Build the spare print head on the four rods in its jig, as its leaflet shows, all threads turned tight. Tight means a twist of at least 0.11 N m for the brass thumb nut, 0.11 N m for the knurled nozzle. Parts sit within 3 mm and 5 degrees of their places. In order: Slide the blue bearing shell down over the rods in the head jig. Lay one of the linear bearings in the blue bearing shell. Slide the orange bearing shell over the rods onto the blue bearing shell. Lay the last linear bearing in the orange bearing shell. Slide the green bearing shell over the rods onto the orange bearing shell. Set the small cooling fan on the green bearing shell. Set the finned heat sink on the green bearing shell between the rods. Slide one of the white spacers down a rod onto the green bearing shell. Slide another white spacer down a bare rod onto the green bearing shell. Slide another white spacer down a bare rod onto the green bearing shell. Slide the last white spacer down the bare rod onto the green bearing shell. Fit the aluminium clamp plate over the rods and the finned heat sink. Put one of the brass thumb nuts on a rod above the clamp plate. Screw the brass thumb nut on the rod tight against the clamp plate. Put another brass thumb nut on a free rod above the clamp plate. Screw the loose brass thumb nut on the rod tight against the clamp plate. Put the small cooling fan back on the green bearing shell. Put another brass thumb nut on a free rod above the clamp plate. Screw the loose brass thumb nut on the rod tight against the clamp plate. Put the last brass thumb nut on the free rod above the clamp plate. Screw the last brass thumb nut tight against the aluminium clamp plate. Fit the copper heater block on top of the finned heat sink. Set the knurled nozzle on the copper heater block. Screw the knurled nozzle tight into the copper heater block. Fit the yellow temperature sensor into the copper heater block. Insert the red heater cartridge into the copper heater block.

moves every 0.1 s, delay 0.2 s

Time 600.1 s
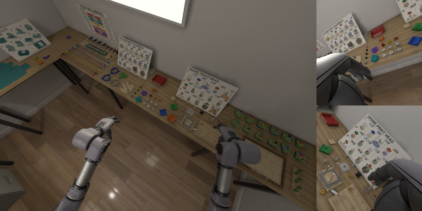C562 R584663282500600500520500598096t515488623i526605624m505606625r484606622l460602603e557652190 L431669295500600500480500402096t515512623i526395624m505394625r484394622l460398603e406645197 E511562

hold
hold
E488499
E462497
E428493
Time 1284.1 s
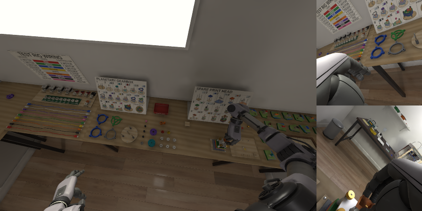C558 R614693300477596483492480402015t515532624i522563625m505562625r488543556l472540550e626615261 L401673243500600500545500411096t515512623i526395624m505394625r484394622l460398603e443649151 E472558

hold
hold
R499499499503500495500
R498498498507500490500
R497498497509500487500
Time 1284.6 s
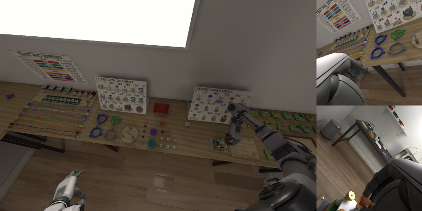C558 R614694300473594480495478403015t515532624i522563625m505562625r488543556l472540550e624618262 L401673243500600500545500411096t515512623i526395624m505394625r484394622l460398603e443649151 E472558

R496499497510500486500
R495499497511500485500
R495499497511500486500
R495500497511499486500
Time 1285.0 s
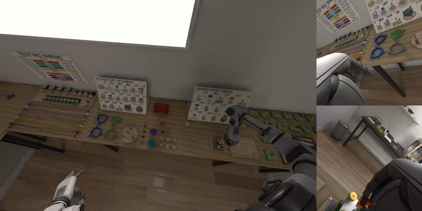C558 R614693299489599490492489401015t515532624i522563625m505562625r488543556l472540550e630610259 L401673243500600500545500411096t515512623i526395624m505394625r484394622l460398603e443649151 E472558

R495500497511499485500
R495501496510500487500
R497501497509500489500
R498501498507500491500
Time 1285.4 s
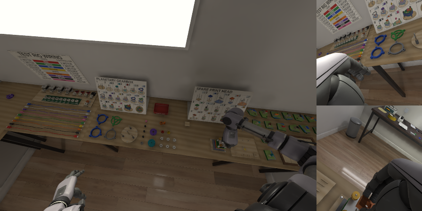C558 R612693298514599508493509401015t515532624i522563625m505562625r488543556l472540550e633606256 L401673243500600500545500411096t515512623i526395624m505394625r484394622l460398603e443649151 E472558

R498501499504500494500
R499500500502500497500
hold
hold
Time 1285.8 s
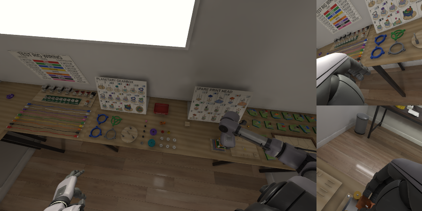C558 R612694298527595518495520402015t515532624i522563625m505562625r488543556l472540550e632611251 L401673243500600500545500411096t515512623i526395624m505394625r484394622l460398603e443649151 E472558

hold
hold
R500502500
R499504500499500501500
R499505499
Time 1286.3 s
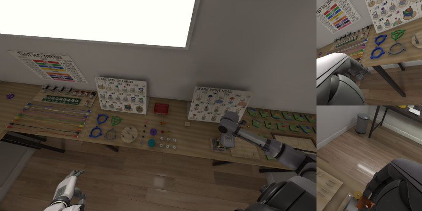C558 R612694298528594518495520402015t515532624i522563625m505562625r488543556l472540550e632611251 L401673243500600500545500411096t515512623i526395624m505394625r484394622l460398603e443649151 E472558

R500504500
R500503500
R500502501
R502501502500500501500
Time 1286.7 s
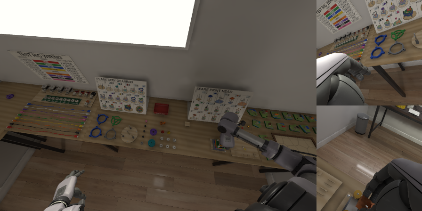C558 R611695298527595517495519402015t515532624i522563625m505562625r488543556l472540550e631615249 L401673243500600500545500411096t515512623i526395624m505394625r484394622l460398603e443649151 E472558

R503501502499500502500
R505500503497500503500
R504500503496500505500
R504500503494500508500
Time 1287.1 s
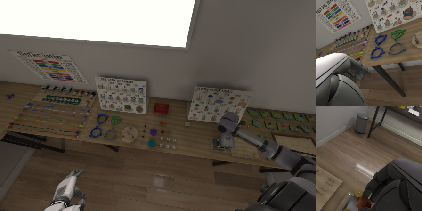C558 R612696298526595517494519402015t515532624i522563625m505562625r488543556l472540550e631615250 L401673243500600500545500411096t515512623i526395624m505394625r484394622l460398603e443649151 E472558

R504500503492500511500
R504500504491500512500
R504500503490500513500
R503501502492500511500
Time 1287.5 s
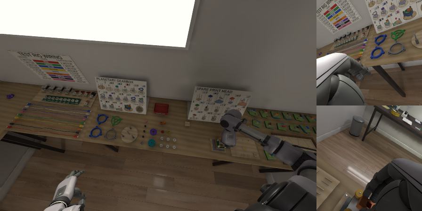C558 R613696299514599508493509401015t514532624i522563625m505562625r488543556l472540550e631612254 L401673243500600500545500411096t515512623i526395624m505394625r484394622l460398603e443649151 E472558

R502502501495500507500
R500502500
R499503499
R499504499501500499500
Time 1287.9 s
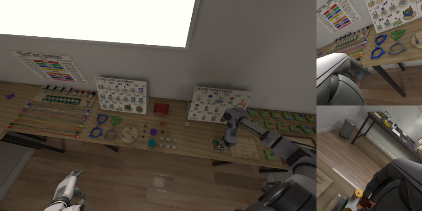C558 R614697299498600497492497400015t514532624i522563625m505562625r488543556l472540550e629613257 L401673243500600500545500411096t515512623i526395624m505394625r484394622l460398603e443649151 E472558

R499505499
hold
R499501500
hold
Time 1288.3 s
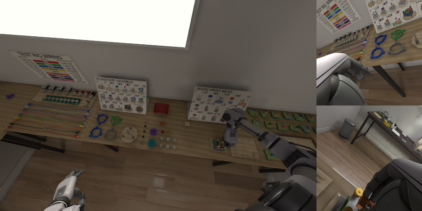C558 R613698299499600498492498400015t515532624i522563625m505562625r488543556l472540550e628615256 L401673243500600500545500411096t515512623i526395624m505394625r484394622l460398603e443649151 E472558

hold
Rt502510497i500494498m500493497
R500499500t501504499i500498499m500497499
Rt499500500i500501500m500501500
